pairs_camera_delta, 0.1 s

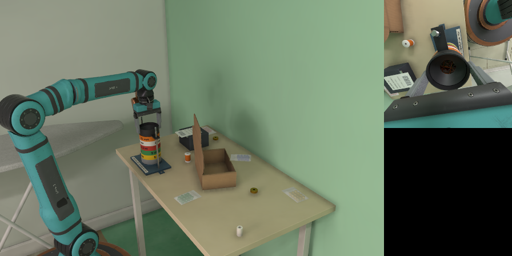R -194 0 1719, 4 91 41, -87 23 -44, 91. Camera 870, -3 -91 -41

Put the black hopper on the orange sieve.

position x=+0 y=+3 z=+1 rotation rx=+0.0 ry=+0.1 rz=+0.0 grip=-6
